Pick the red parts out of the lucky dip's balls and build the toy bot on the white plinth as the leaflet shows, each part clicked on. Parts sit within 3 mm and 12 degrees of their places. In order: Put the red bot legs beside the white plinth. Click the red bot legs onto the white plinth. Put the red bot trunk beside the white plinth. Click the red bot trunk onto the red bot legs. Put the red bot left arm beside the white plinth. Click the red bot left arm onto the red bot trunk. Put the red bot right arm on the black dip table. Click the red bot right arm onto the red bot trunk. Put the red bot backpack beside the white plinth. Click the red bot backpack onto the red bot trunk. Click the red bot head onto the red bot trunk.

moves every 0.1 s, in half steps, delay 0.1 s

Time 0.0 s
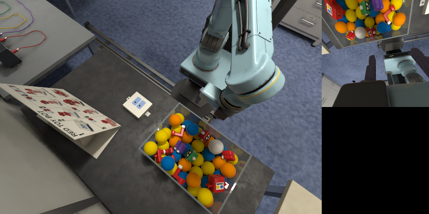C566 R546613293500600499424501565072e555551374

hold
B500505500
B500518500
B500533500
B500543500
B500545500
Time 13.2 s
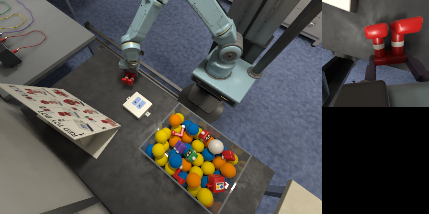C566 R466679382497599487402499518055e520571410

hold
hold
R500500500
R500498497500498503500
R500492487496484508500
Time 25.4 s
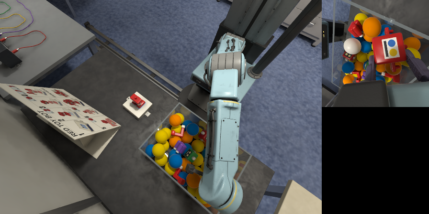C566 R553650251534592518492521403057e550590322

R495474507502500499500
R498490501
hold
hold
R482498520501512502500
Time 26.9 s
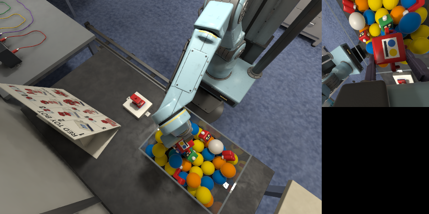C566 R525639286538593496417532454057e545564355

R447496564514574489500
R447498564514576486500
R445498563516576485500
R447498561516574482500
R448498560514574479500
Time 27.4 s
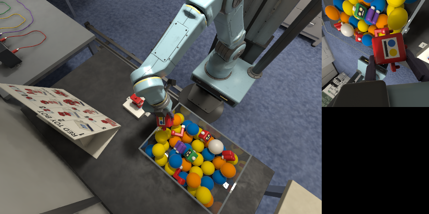C566 R509638304539590480413543524057e544559366

R448498560514572476500
R447500561516572472500
R448500560516570469500
R450498559516568469500
R448500560516568466500
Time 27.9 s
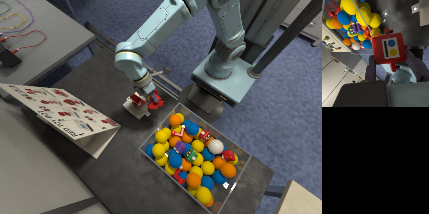C566 R495638321541584464462552577057e540559372

R448504560515566465500
R448510560515564462500
R448516560516562459500
R449528557516562456500
R450536559515560455500
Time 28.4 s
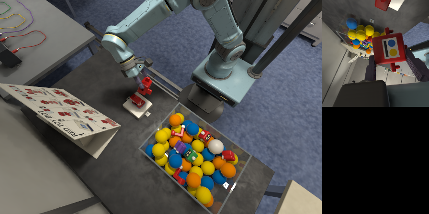C566 R481640338542575450533539586057e531564376

R450542556516558453500
R452548555515556452500
R452554555514554450500
R450556559515550449500
R448558563515546449500
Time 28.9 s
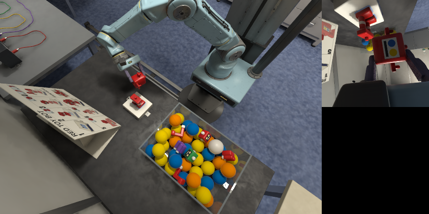C566 R468652354542564436583500555057e516577380

R447560564514544450500
R445564565512542451500
R447568561512536454500
R460570548509526467500
R476568530505516481500
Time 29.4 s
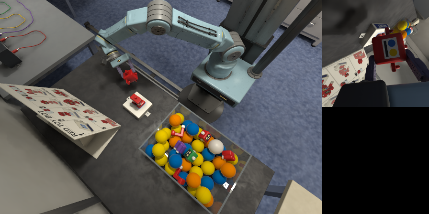C566 R453669371543553427587453516057e499600389

R489554512502508490500
R497540503
R502524499
R500514500
R500508500
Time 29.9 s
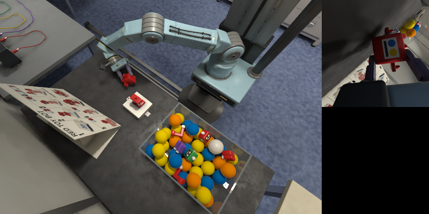C566 R450682375542551425582444508057e494612392

hold
hold
hold
R500500500500500500510
R500500500500500500509
hold
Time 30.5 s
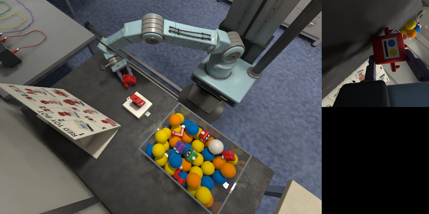C566 R450684375542551425582444508057e494613392

hold
R497498503
R487492516
R480482529500498503484
R484464531501490517500
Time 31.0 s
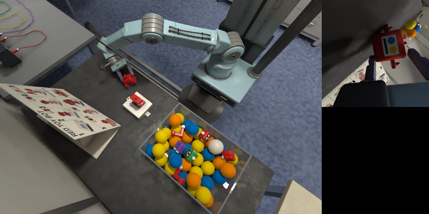C566 R449683376542551425582444508066e493613394

R494450521502480534500
R507446505505468550500e528428477
R515450496507458559500e538416461
R518452490508450561500
R518458490511446558500
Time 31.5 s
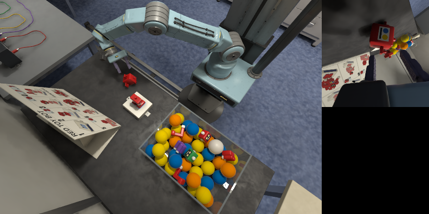C566 R448671381537567436593475528051e499599392

R521464488513444554500
R526470484513442551500
R530482483515438547500
R534496478518434542500
R535512477520432538500
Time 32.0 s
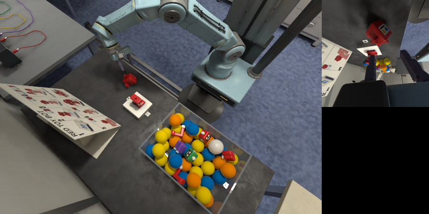C566 R454662377525589463566512574051e513579383

R536524478521434532500
R533534481523434528500
R529542482523438522500
R521542485517454515500
R515536490512470508500
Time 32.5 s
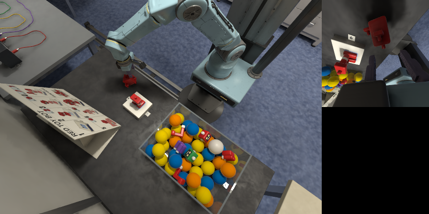C566 R463669371511599493506506600051e525571372

R507520496508484504500
R502506499
hold
hold
R487506500500502500500
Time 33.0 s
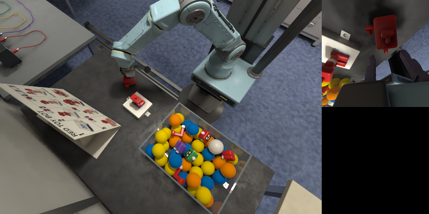C566 R465674370507600501491500600051e525571369

R477514501500504500500
R476526499500506500500
R483530501500506500500
R490536500
R498536501
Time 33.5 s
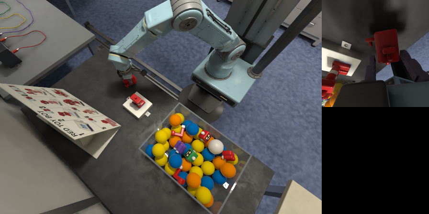C566 R460679370508600501495500600051e521576368

R503530500
R503522500500500500460
R503512503500500500460
R501504507500500500460
R498498507498500501460
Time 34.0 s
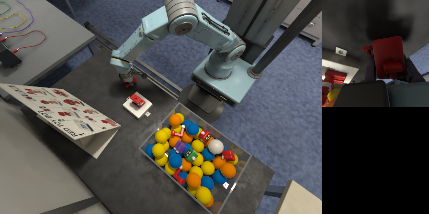C566 R460686371508600501495500600040e518580368

R500494503500500500490
R501474502500500500490
R500452500500500500490
R500440500
R499440498
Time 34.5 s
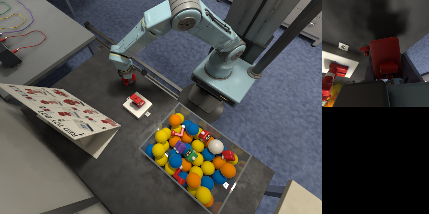C566 R460678371507600500495500600039e520577369

R500462500
hold
R500500500
hold
R500496497
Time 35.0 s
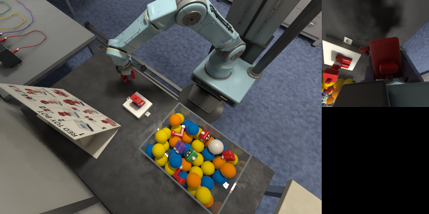C566 R460672371508600500495500600039e523573370

R503486482495506494500
R509474464489516486500
R514464447481526474500
R517456435474534462500
R520452432474538452500
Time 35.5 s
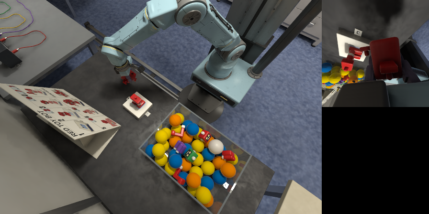C566 R463665362521597488511510599039e523573370

R518450434475540448500
R518448431477540444500
R518448434479536440500
R518448431482532440500
R517452429485528443500
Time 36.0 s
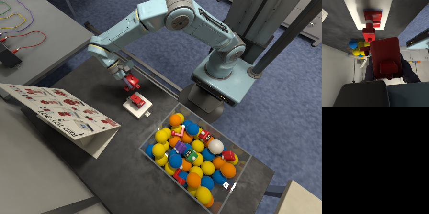C566 R468652344555571456552512585039e515580374

R515476439490518456500
R510508458493510472500
R504528476
R502536493
R500530500
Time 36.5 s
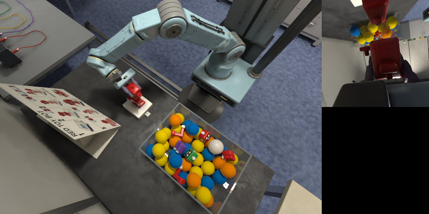C566 R471651332566551444564502577039e510587372

R500522500
hold
hold
hold
R500504500500502497500
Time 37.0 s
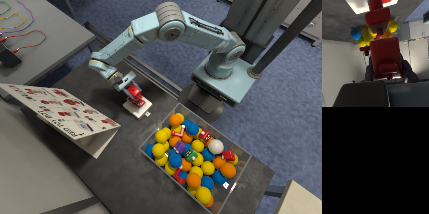C566 R471655332566551444564502577039e509589371

R500508500
R500510500
R500508500
R500508500e498506491
R500508500
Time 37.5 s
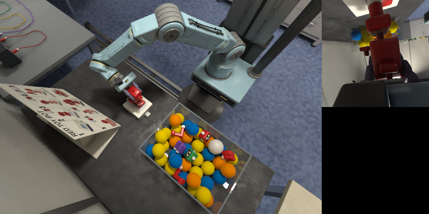C566 R471657332566550444565501576039e508590371

hold
hold
R497500500
R497494500
R497494500
R499498498
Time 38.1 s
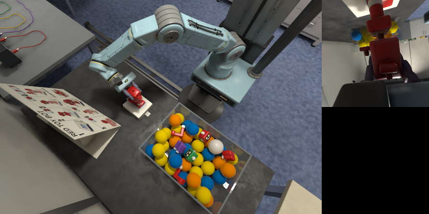C566 R471656332566550444565501576039e508591370

R499506498
R500510500
hold
hold
hold
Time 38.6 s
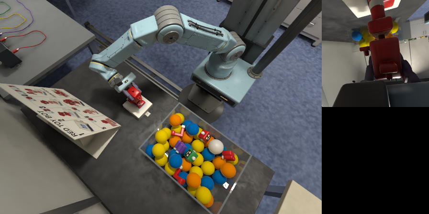C566 R471657332566550444565501576039e508591370

R500512500
R500520500
R498518501
R500512503
hold
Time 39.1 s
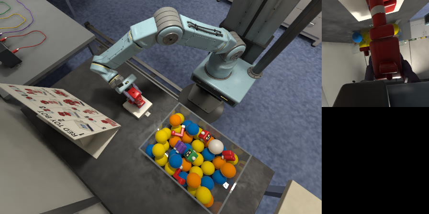C566 R471660331565550443565501576039e507593370

hold
R498502501
R498494501
R498492501
hold
R497490503
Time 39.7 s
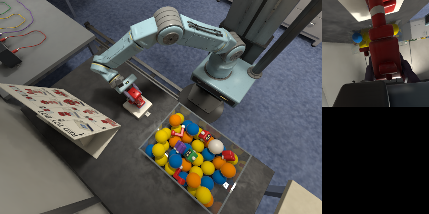C566 R471660332565551443565501576039e508592370

hold
R500500500500500500500
hold
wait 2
R500500500500500500510
R500500500500500500509
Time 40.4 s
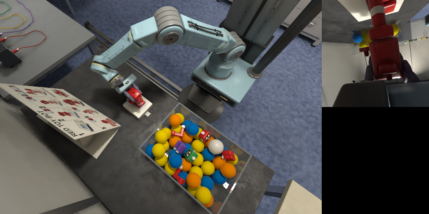C566 R471660331565551443565502576039e508592370

hold
hold
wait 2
R498466501499498498500
R499434498499498498485
R516432485504496507500
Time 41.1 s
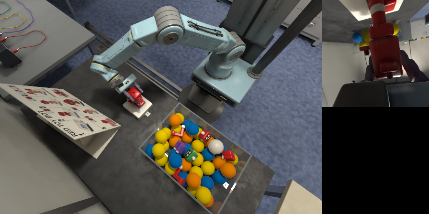C566 R471657331565550444565501576048e508591370

R538454464508494516500
R564480443514492533500
R578502434518488545500
R581514432523484551500
R575516437527484553500
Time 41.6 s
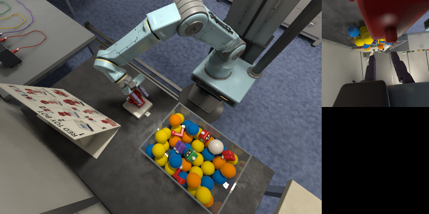C566 R483647320555569453558508581033e526575361

R576514438530482553500e612450457
R576514438534478555500e602456476
R576512438536476553500e587466483
R575510434535478549500e573478479
R575514434533480543500e572496462
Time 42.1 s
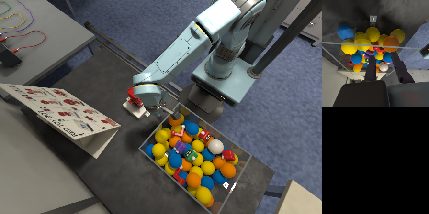C566 R504651303519597485537507592033e554562350

R570518438529482536500e572510446
R549530455520488525500
R522538480511494514500
R505528496
R502512499
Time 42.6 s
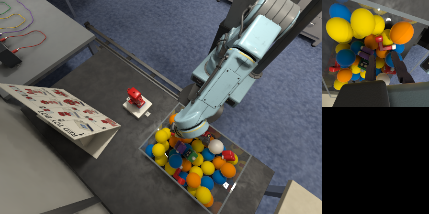C566 R519657289491599507524495597033e569564339

R500502500500500500500
hold
R498500501
R490512500503498500500
R480528501507498502500
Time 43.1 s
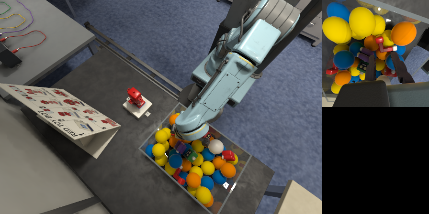C566 R519659289490599508523495597033e569565338

R481542502508498504500
R487548506507498502500
R491546508504498502500
R492540506
R495530504
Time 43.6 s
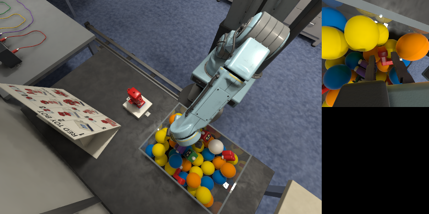C566 R515671290488598513522490597033e566571332

R497522503500500500467
R501512507
R502502509
R502498506
R501498502
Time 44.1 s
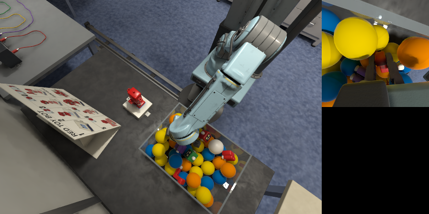C566 R515675292488598513522490597022e565573331

R500488500
R500472500
R499454498
R499440496
R499430496
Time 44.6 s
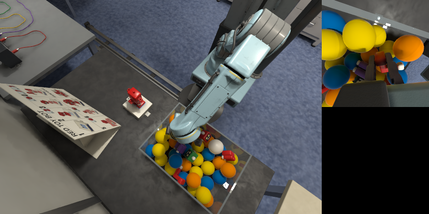C566 R515667291488598513522490597021e566570333

R501428494
R499438496
R499452496
R499474498
hold
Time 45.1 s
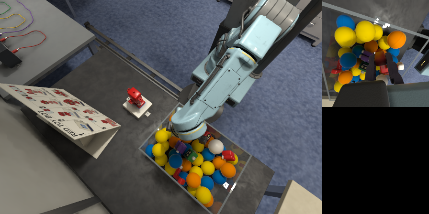C566 R515651290488598513522490597021e569564339

hold
hold
hold
R498474501500502500500
R492450509500506500500
R465450539498512501500
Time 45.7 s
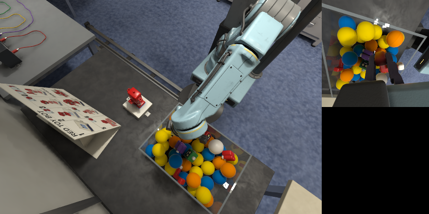C566 R514647291488598513523490597021e569563340

R436468570498516501500
R420486588500520503500
R415494592500522503500
R415500592500524503500
R415500592500526503500
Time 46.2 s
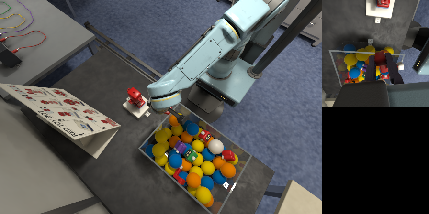C566 R495641312489598515540491591021e564559348

R415500592500528503500
R415500592500530503500
R417500591500530503500
R414500594499530506500
R412500595499530506500
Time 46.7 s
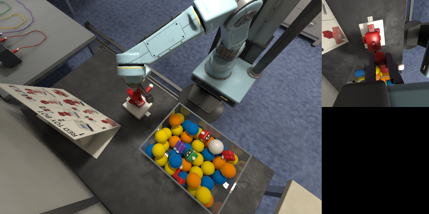C566 R472640337490598517563493577021e551562353

R414500591498530504500
R415500592500530503500
R415504592499530506500
R419520587499528506500
R426544581501526504500
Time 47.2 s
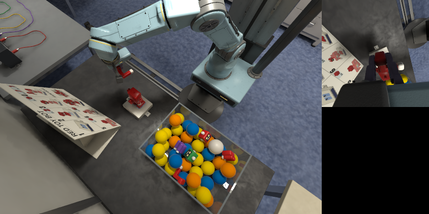C566 R448641362491598519583496556021e534569359

R449582554501524504500
R475610526499524506500
R492624506501522504500
R500622500500518503500
R503610497500512503500
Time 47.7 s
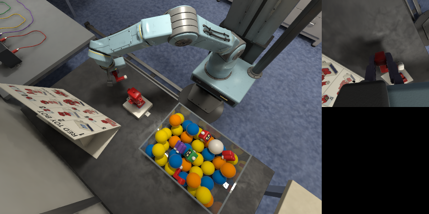C566 R439668373493597521593499536021e519584359

R502590499500506503500
R502564499
R502542499
R502522499500500500500
R500514500
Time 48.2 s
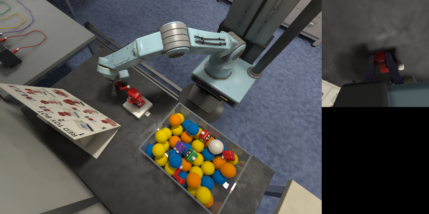C566 R439687373492597521595501532021e513594355

R500508500
hold
hold
R500500500500500500500
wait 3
R500500500500500500510
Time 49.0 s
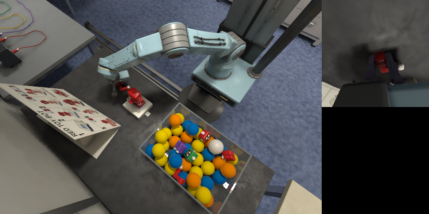C566 R439688373493598520595501532021e512595355

R500500500500500500509
hold
hold
R499494498
R496476495
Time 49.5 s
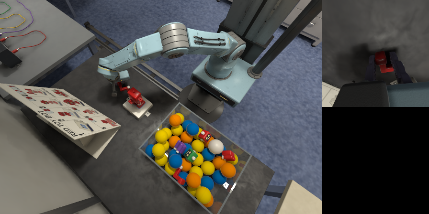C566 R439688373493598520595500532031e512595355

R495462494493500498500
R497462497474500490500
R497470505455500483503
R494484512438500478500e459496611
R493492513427500474500
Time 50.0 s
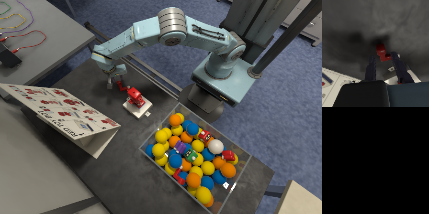C566 R438679373502600497595499532034e511590366

R493496513422500474500
R491492515419500473500
R490492516422498474500
R490494519430500477500
R494498512446500482500
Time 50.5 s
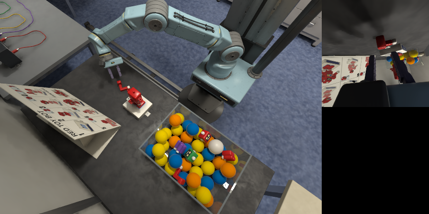C566 R436678377524571434594499533034e497602399

R497502505464500488500
R498504501482500494500
hold
hold
R500500500
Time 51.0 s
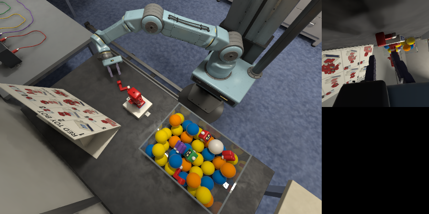C566 R435678378529553420594499534034e494614410

R502506499
R506528495498498501500
R510544490498496501500
R512538480
R511524473
R508514475
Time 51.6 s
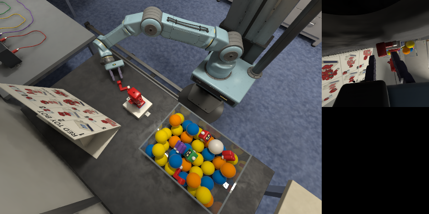C566 R437685376530553421594500535034e493617409

R507512487500500500467
R509506495
R508502501
hold
R501492502
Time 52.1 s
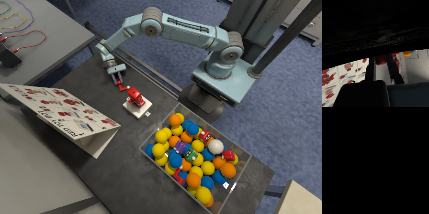C566 R440688372530553420594500535022e493616407

R500470500
R500448500
R500436500
R502442499
R502466499
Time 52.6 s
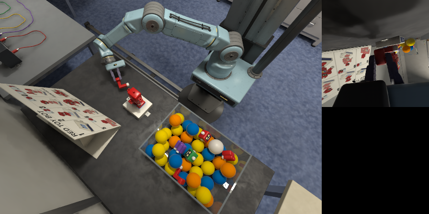C566 R440678372530553421594500535021e495609407

hold
hold
R508488488509498508500
R520474474521496519500
R528462462534494532500
